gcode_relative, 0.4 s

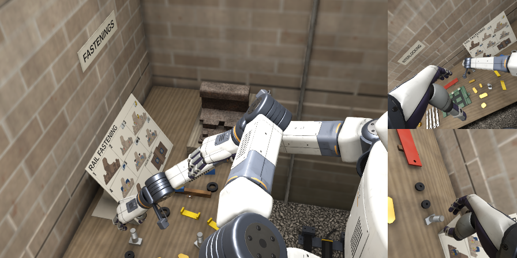R 754 -132 117, 16 -27 -95, 86 52 -1, 40, tips 15 20 125, 24 74 125, 6 75 125, -10 41 66, -21 39 60. L 446 -68 503, 0 0 -100, -100 0 0, 96, tips 15 12 123, 21 -106 124, 4 -106 125, -13 -107 122, -28 -104 102. Base. Camera 310 578 1223, 21 -72 -66, -97 -24 -6

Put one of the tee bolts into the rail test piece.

T1 G91 G1 X2.2 Y0.9 Z-2.5 A0.0 B0.0 C0.0 S39.9
